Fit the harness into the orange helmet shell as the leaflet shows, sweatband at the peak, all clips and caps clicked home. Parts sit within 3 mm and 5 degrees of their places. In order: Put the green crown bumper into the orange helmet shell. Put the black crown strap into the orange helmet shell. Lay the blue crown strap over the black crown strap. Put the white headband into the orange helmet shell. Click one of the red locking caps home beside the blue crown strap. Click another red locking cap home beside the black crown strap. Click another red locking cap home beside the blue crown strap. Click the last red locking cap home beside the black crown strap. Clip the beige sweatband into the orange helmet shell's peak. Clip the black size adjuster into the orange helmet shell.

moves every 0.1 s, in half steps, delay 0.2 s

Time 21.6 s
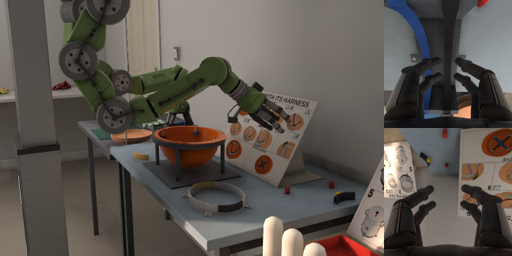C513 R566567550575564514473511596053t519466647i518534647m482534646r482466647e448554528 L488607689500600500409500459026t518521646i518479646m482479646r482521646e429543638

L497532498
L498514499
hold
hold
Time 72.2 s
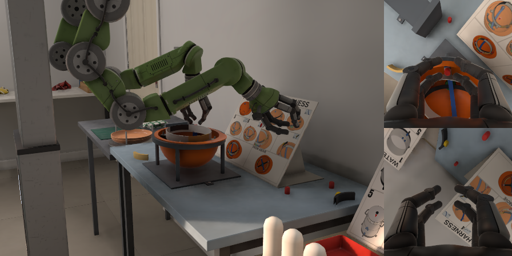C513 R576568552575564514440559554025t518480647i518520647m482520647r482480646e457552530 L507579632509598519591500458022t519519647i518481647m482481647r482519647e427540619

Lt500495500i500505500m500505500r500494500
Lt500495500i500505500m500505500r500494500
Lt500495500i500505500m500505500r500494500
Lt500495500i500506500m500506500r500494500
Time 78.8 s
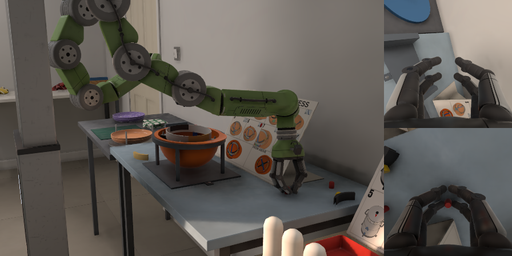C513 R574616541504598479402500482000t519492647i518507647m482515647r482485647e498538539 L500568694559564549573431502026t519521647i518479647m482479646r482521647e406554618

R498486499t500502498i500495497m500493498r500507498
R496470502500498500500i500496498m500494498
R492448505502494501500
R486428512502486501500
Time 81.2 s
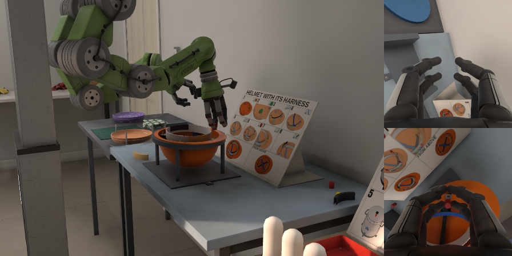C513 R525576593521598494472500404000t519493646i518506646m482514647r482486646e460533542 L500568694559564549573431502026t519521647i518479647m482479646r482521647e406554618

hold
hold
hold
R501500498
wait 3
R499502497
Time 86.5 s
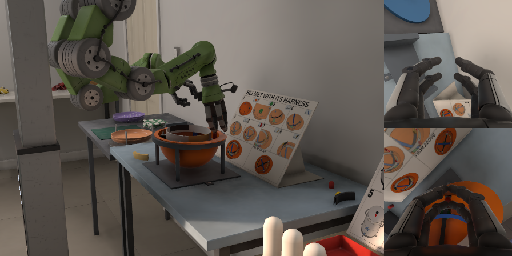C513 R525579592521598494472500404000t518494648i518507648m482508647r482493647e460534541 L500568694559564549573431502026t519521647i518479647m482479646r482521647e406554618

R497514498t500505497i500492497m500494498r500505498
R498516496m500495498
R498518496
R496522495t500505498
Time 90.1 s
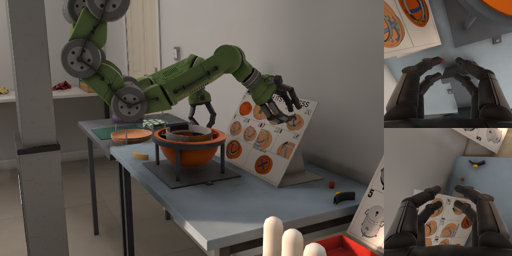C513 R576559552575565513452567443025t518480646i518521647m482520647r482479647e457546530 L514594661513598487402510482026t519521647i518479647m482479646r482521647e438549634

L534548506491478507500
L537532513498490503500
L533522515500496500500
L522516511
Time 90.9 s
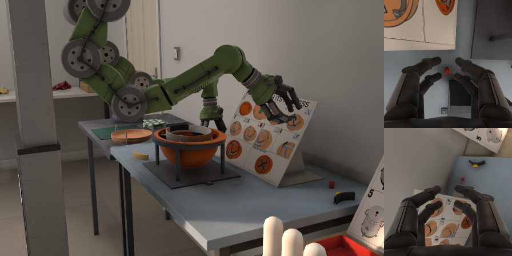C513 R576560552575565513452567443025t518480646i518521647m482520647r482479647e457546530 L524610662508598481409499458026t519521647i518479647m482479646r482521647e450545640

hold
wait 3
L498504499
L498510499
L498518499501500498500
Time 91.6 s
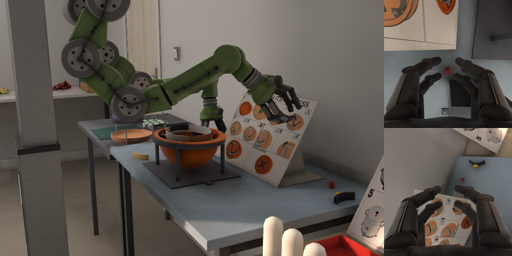C513 R576560552575565513452567443025t518480646i518521647m482520647r482479647e457546530 L524610662508598481409500458026t519521647i518479647m482479646r482521647e450545640

L498524499
L498524496
L499516497
L498508499
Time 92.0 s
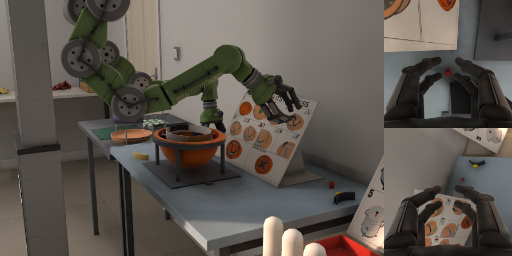C513 R576560552575565513452567443025t518480646i518521647m482520647r482479647e457546530 L524613662509598481409500458026t519521647i518479647m482479646r482521647e450546640

hold
hold
hold
Lt500495500i500506500m500504500r500495500
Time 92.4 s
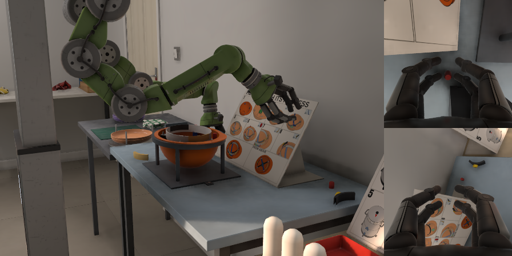C513 R576559552575565513452567443025t518480646i518521647m482520647r482479647e457546530 L524616662509598481409500458026t519521647i518479647m482479646r482521647e450546640

hold
Lt500495500i500506500m500504500r500495500
Lt500495500i500506500m500504500r500495500
Lt500495500i500506500m500504500r500495500
Lt500495500i500506500m500504500r500495500
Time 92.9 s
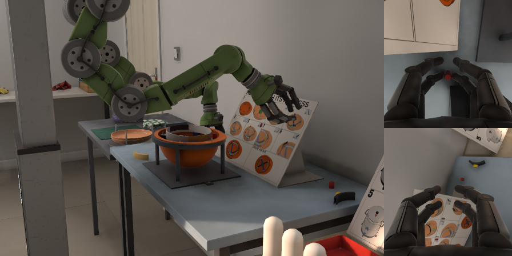C513 R576560552575565513452567443025t518480646i518521647m482520647r482479647e457546530 L524616662509598481409500458016t519516647i518484647m482483646r482516647e450546640

Lt500495500i500506500m500499500r500499500
Lt500495500i500506500m500499500
Lt500495500i500505500
Lt500499499i500503498m500504499r500495498
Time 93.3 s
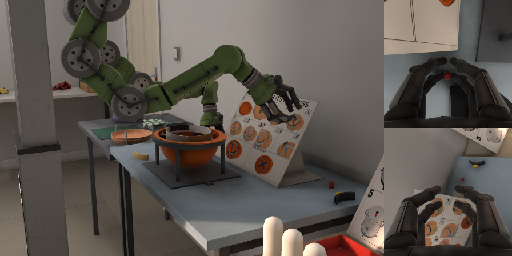C513 R576559552575565513452567443025t518480646i518521647m482520647r482479647e457546530 L524616662509598481409500458003t519510647i518491647m482484647r482514647e450546640

L498494499t500496498i500507496m500509497r500490497
L498486499t500497498i500505497m500508498r500492498
L495476497t500498499i500504498m500506498r500494498
L489464496
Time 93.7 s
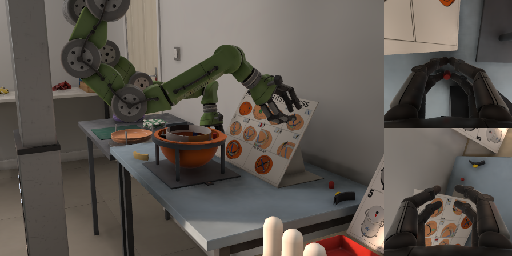C513 R576560552575565513452567443025t518480646i518521647m482520647r482479647e457546530 L524616662509598481409500458000t519508646i518494646m482484647r482512647e450546640

L478460489
L465462484
L458460473499506502500
L459448464501512503500
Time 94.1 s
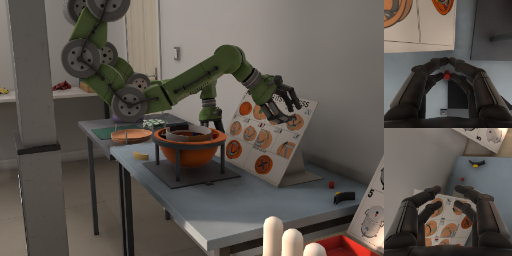C513 R576560552575565513452567443025t518480646i518521647m482520647r482479647e457546530 L523609661510598482409501458000t519508646i518495646m482484647r482512647e447547638

L465426458502518501500
L475406452502524501500
L482392445501528503500
L483394436501530503500
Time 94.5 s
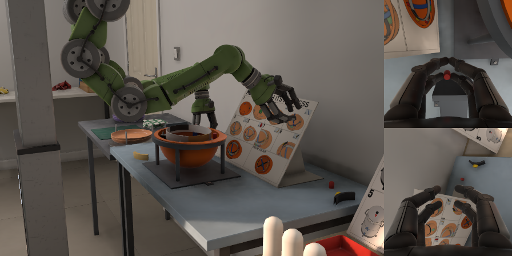C513 R576559552575565513452567443025t518480646i518521647m482520647r482479647e457546530 L515599654508598482407501464000t519508646i518495646m482484647r482512647e440549634

L479408422499532502500
L472426406498532503500
L467446392498532503500
L464466381499530502500
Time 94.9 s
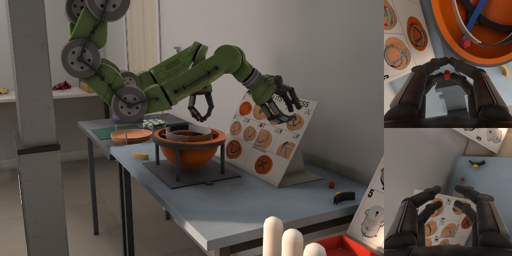C513 R576560552575565513452567443025t518480646i518521647m482520647r482479647e458546530 L511578642505598482401502484000t519508646i518495646m482484647r482512647e439543629

L463480375499532502500
L462490372498532503500
L461496374498532503500
L460500376497530501500
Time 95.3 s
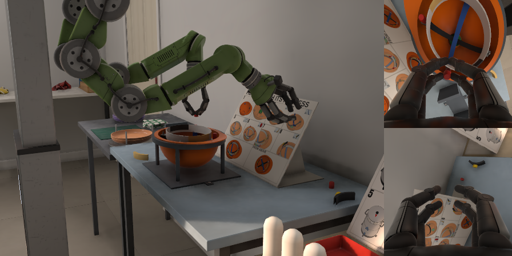C513 R576559551575565513452567443025t518480646i518521647m482520647r482479647e458546530 L504570619500598482400501506000t519508646i518495646m482484647r482512647e432535621

L460504380497530501500
L460510387496528502500
L463518403496524502500
L471526424497520501500
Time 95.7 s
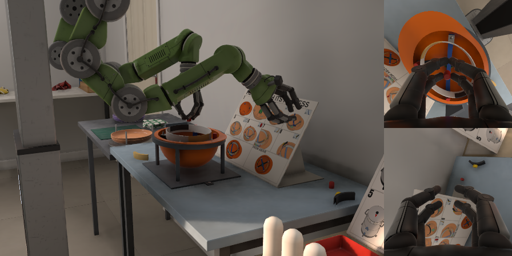C513 R576560551575565513452567443025t518480646i518521647m482520647r482479647e458546530 L497570594496598482404501526000t519508646i518495646m482484647r482512647e428535615

L480528451497514501500
L489522475497508501500
L493514491
hold
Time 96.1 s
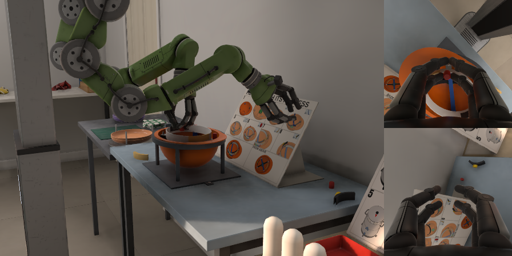C513 R576560551575565513452567444025t518480646i518521647m482520647r482479647e458546530 L491574578492598482408500540000t519508646i518495646m482484647r482512647e427540611

hold
hold
hold
hold
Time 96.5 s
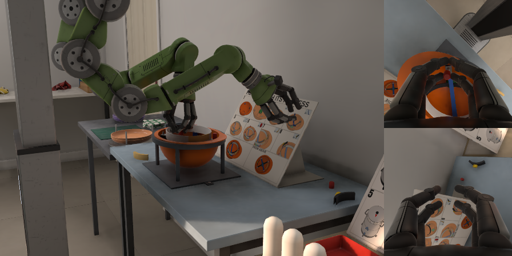C513 R576560551575565513452567443025t518480646i518521647m482520647r482479647e458546530 L490576576491598481409500541000t519508646i518495646m482484647r482512647e427541611

L495502501
L492506502
L491512504
L493518503e493506500
L496520502e495504501
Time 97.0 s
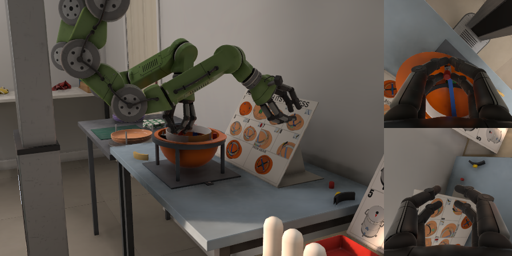C513 R576560551575565513452567443025t518480646i518521647m482520647r482479647e458546530 L490577577492598481409500541000t519508646i518495646m482484647r482512647e426542611

L497518501e496504500
L497518501e495506501
L497516501e496504500
L497514501e496502502
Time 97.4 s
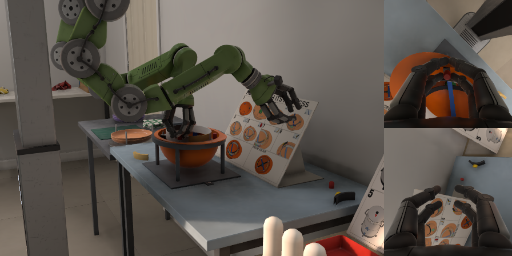C513 R576560551575565513452567443025t518480646i518521647m482520647r482479647e458546530 L489581577491598481409500541000t519508646i518495646m482484647r482512647e425543612

L497510501
L498506499
Lt500496498i500506497m500508497r500492497
Lt500494497i500509496m500511496r500489495
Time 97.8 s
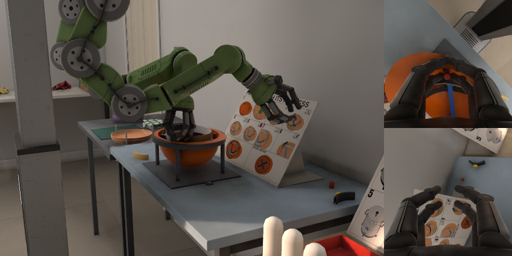C513 R576559551575565513452567443025t518480646i518521647m482520647r482479647e458546530 L489584577491598481409500541000t518508646i518495646m482484647r482512647e424544612

hold
Lt500495498i500508496r500490496
Lt500499499i500503498m500507497r500494497
L497500501t500506500i500493500m500501499r500502499
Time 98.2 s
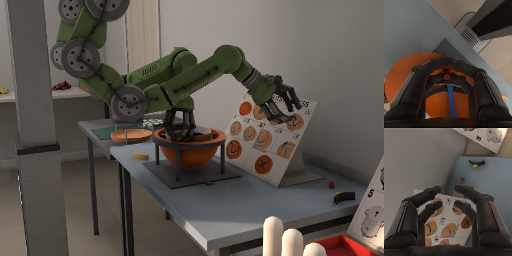C513 R576560551575565513452567443025t518480646i518521647m482520647r482479647e458546530 L489584577491598481409500541000t518507646i518495646m482485647r482511646e425544612

Lt500511501i500487501m500497500r500507500
L497500501t500511501i500487501m500496500r500507500
Lt500510501i500489501m500496500r500506500
Lt500507501i500492501m500498500r500503500
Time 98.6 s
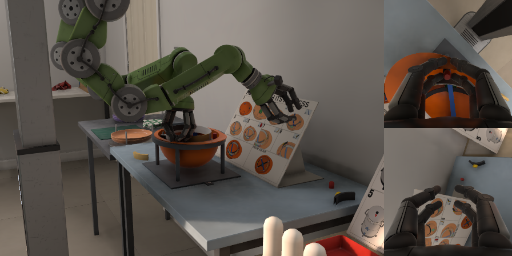C513 R576560551575565513452567443025t518480646i518521647m482520647r482479647e458546530 L490584577491598481409500541009t518513645i518488646m482483646r482515646e424544612

Lt500506501i500494501
hold
Lt500499500i500502499m500504499r500497499
L497500501t500494499i500509498m500509498r500492498
L497492501t500492498i500511497m500510497r500491497
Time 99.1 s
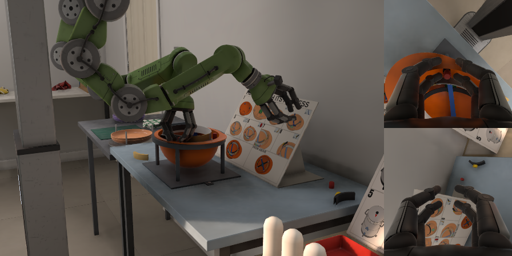C513 R576560551575565513452567443025t518480646i518521647m482520647r482479647e458546530 L489584577491598481409500541026t518522646i518480646m482481646r482519646e424544612

L497482501i500507498m500506498r500494498
L497476501t500502501i500495502m500495501r500505502
L497478501t500504502i500492503m500494502r500506503
L497486501m500493502r500507503
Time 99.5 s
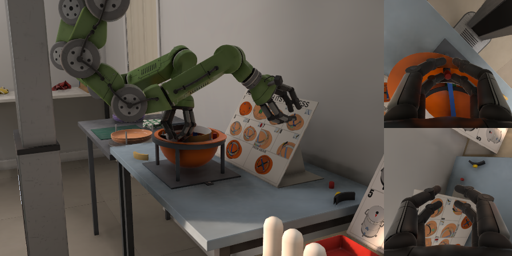C513 R576560551575565513452567444025t518480646i518521647m482520647r482479647e458546530 L489582577492598481409500541009t519514645i518489644m482486645r482514645e424543612

Lm500497501r500503501
Lm500500499r500500499
Lm500501500r500499499
Lm500501500
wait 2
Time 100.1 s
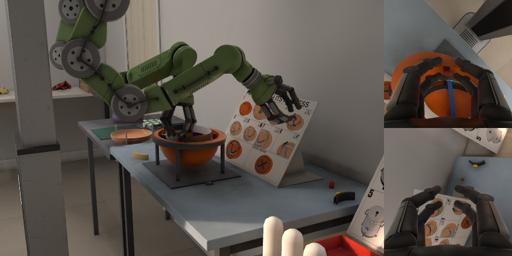C513 R576560551575565513452567443025t518480646i518521647m482520647r482479647e458546530 L489579577491598481409500541022t519519647i518481647m482481647r482519646e425541612

Lt500494500i500505500m500506500r500495500
hold
Lt500494500i500505500m500506500
Lt500494500i500505500m500506500r500495500
Lt500494500i500505500m500506500r500495500
Lt500494500i500505500m500506500r500495500
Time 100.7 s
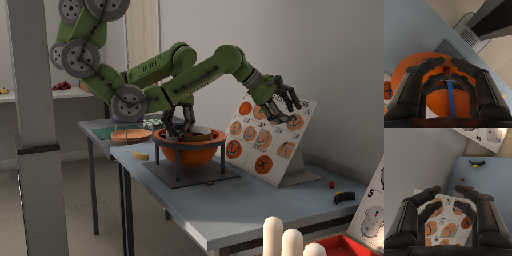C513 R576560551575565513452567443025t518480646i518521647m482520647r482479647e458546530 L489579577491598481409500541011t519513647i518486647m482486647r482515646e425541612

Lt500495500i500505500m500506500r500495500
Li500505500m500501499r500495500
L498500499i500505500r500495500
L499502497t500497498i500504498m500507497r500497498
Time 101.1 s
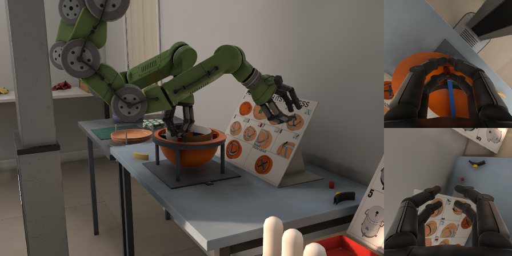C513 R576560551575565513452567443025t518480646i518521647m482520647r482479647e458546530 L490579577492598481409500541000t519506647i518491647m482491648r482509647e425541612

L499504497t500493496i500509495m500512495r500493496
L498508499t500495498i500506497m500508498r500497498
L497512501r500496499
L495514501i500505498
